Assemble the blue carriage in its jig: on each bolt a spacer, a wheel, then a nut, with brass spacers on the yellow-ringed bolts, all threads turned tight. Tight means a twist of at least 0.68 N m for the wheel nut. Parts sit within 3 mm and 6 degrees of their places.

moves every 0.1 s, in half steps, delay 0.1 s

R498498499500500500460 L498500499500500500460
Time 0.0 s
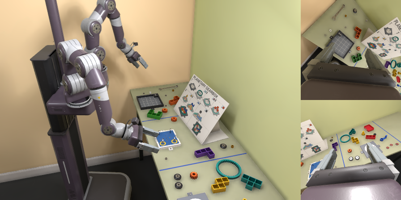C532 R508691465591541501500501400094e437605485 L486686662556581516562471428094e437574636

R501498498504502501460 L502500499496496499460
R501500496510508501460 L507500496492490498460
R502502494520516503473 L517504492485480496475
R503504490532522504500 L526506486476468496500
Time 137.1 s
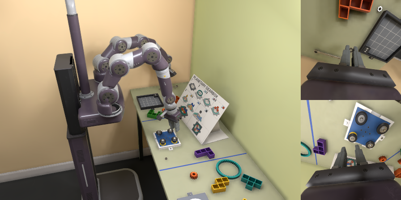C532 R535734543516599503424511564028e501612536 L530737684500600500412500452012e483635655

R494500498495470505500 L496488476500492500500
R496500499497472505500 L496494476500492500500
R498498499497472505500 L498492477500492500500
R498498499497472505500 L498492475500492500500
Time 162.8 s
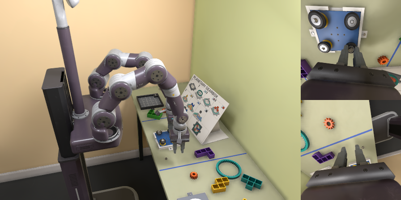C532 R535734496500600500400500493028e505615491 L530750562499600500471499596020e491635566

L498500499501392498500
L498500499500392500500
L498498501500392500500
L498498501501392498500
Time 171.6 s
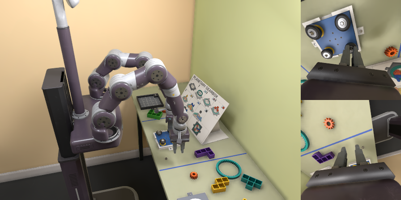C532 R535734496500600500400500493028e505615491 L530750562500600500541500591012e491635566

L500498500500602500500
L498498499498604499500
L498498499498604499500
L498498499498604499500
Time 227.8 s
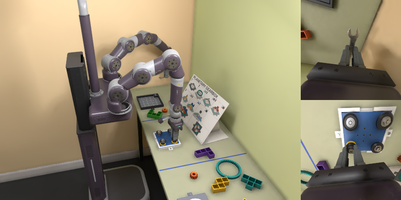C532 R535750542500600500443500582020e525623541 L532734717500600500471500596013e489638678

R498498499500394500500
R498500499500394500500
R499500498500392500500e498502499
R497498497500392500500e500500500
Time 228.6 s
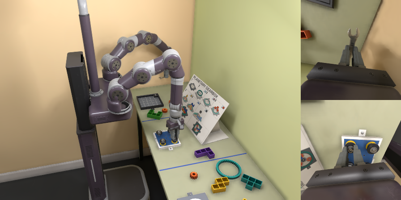C532 R535750542500600500423500437020e526623541 L532734717500600500471500596013e489638678

R498498499500438500500e498502501
Re463508498
R499500498500498500500e462508496
Re462508496
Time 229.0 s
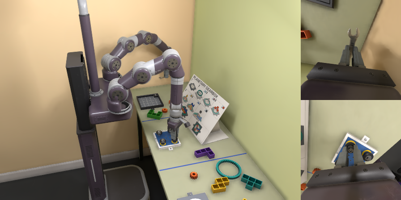C532 R535750542500600500443500418020e526623541 L532734717500600500471500596013e489638678

R498500499500502500500
hold
R497500497500500500480
hold
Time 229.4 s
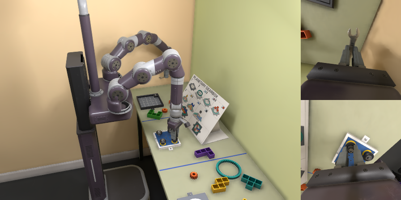C532 R535750543500600500443500418012e526623541 L532734717500600500471500596013e489638678

hold
hold
R496498499500508500500
R496500499500548500500
R496500499500588500500
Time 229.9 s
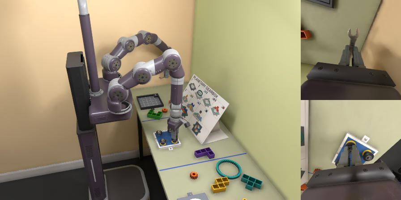C532 R535750543500600500437500422012e526623541 L532734717500600500471500596013e489638678

R494500498498606499500
R494500498498610499500
R496500499498608499500
R496500499498608499500
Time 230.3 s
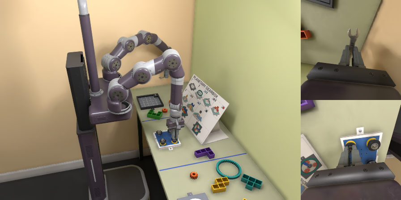C532 R535750543500600500400500491012e526623542 L532734717500600500471500596013e489638678

R496500499500608500500
R496500499500608500500
R497500497500608500500
R497500497500608500500
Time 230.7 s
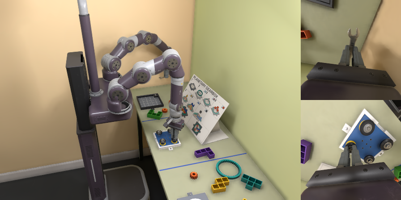C532 R535750543500600500426500568012e526623541 L532734717500600500471500596013e489638678

R496500499498608499500
R496500499498608499500
R496500499500608500500
R498500499499608502500
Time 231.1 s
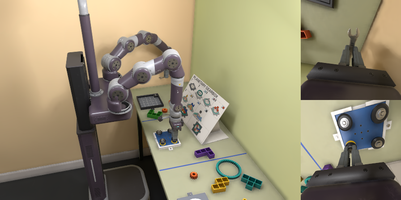C532 R535750543500600500500500600012e526623541 L532734717500600500471500596013e489638678

R498500499499608502500
R499500498500608500500
R497500497500608500500
R496500499500608500500
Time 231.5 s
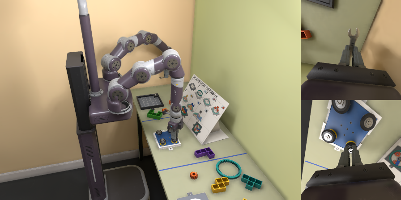C532 R535750543499600500574500567012e525624541 L532734717500600500471500596013e489638678

R496500499498608499500
R494500498498608499500
R494500498498608499500
R496500499500608500500
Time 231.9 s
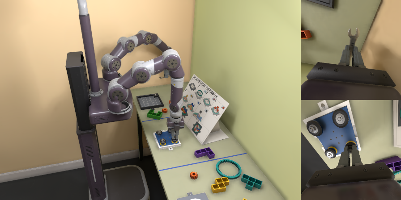C532 R535750543500600500600500491012e525623541 L532734717500600500471500596013e489638678

R496500499500608500500
R495500497498608499500
R495500497498608499500
R496500499500600500510
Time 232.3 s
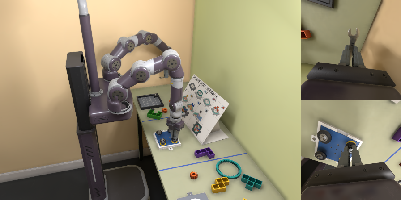C532 R535750543500600500561500421012e525624541 L532734717500600500471500596013e489638678

R496500499500562500508
hold
R496500499500502500500
R496500499500492500500
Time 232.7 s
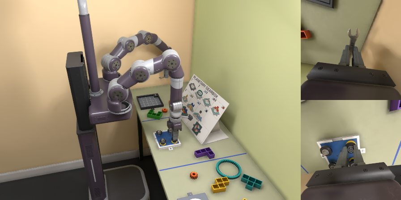C532 R535750543501600501527500404020e525624541 L532734717500600500471500596013e489638678

R497500497500454500500
R497498497500412500500
R498498499500394500500
R498500499500390500500
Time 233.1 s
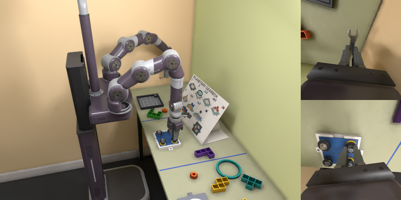C532 R535750543500600500565500424020e525623541 L532734717500600500471500596013e489638678

R496500499500390500500
R497500497502392501500
R497500497502392501500
R497500497502392501500
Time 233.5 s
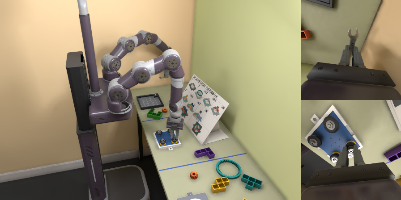C532 R535750543500600500600500498020e526624541 L532734717500600500471500596013e489638678

R498500499500392500500
R498500499500392500500
R496500499500392500500
R496500499502394501500
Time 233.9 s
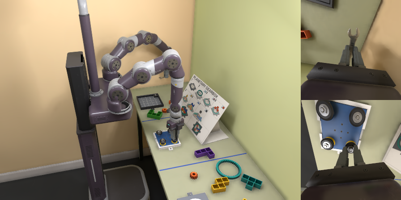C532 R535750543499600500569500572020e526624541 L532734717500600500471500596013e489638678

R497498497502392501500
R497498497500392500500
R498498499500392500500
R500500500500392500500
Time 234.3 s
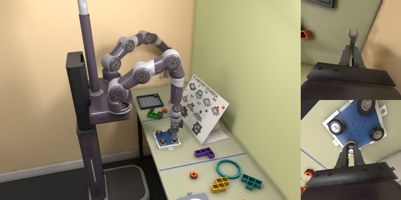C532 R534750543499600500494500600020e526624542 L532734717500600500471500596013e489638678

R501498498500392500500
R499498498502392501500
R497500497502392501500
R499500498500392500500
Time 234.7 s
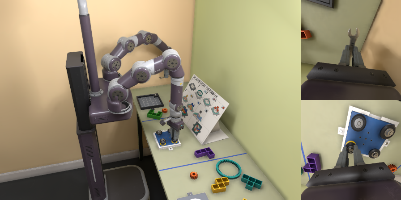C532 R535750543500600500422500563020e526624542 L532734717500600500471500596013e489638678

R498498499500394500500
R498498499500394500500
R499500498502392501500
R499500498502392501500
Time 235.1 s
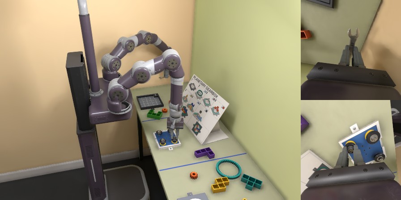C532 R535750543500600499401500486020e526624542 L532734717500600500471500596013e489638678

R498498499502392499500
R498498499501400498500
R497500497500438500500
R496500499500478500500
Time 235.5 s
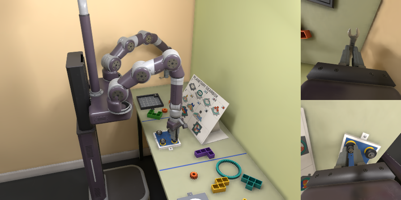C532 R535750543500600500438500422020e525624541 L532734717500600500471500596013e489638678

hold
hold
hold
hold
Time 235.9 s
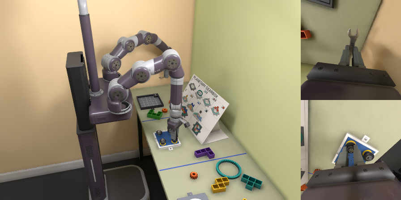C532 R535750543500600500441500419020e525624542 L532734717500600500471500596013e489638678

hold
R495500497
hold
hold
R498500499
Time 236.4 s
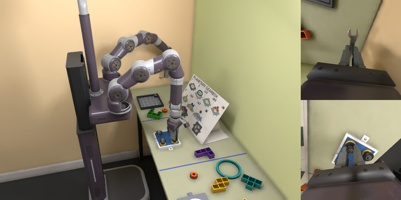C532 R535750543500600500441500419020e525624541 L532734717500600500471500596013e489638678

hold
R496500499500500500480
hold
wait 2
R499500498500526500500
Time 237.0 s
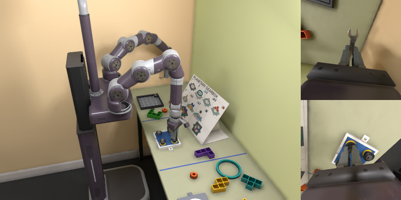C532 R535750543500600500441500419012e525624542 L532734717500600500471500596013e489638678

R499500498500568500500
R497500497500598500500
R497500497498608499500
R497500497498610499500
